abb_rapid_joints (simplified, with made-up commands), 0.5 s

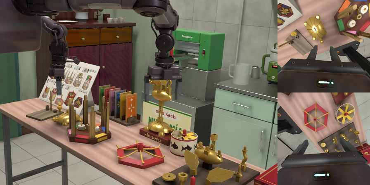R joints 95 59 -110 92 -74 2 63, 487 -346 1030, 0 0 -100, 86 -50 0, 110. L joints 90 47 -124 99 -57 -5 -71, 442 245 934, 1 1 -100, -52 -85 -1, 42. Torso joints 883. Base. Camera -516 -1126 1392, 72 64 -26, 68 -74 4
T_ROB_R: MoveAbsJ [94.9,58.6,-110.0,91.7,-74.0,2.0,63.2], v10, fine, tool0;
T_ROB_R: g_MoveTo 110.0;
T_ROB_L: MoveAbsJ [90.3,46.6,-123.6,98.8,-56.8,-5.1,-70.8], v10, fine, tool0;
T_ROB_L: g_MoveTo 42.1;
Set_torso [882.9];
Set_base [0.0,0.0,0.0];

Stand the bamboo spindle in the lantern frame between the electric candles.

T_ROB_R: MoveAbsJ [95.0,58.9,-110.0,92.2,-74.0,1.9,63.3], v300, fine, tool0;
T_ROB_L: MoveAbsJ [90.2,46.8,-123.6,99.2,-56.7,-5.2,-70.8], v200, fine, tool0;
Set_base [76.4,41.4,1.4];
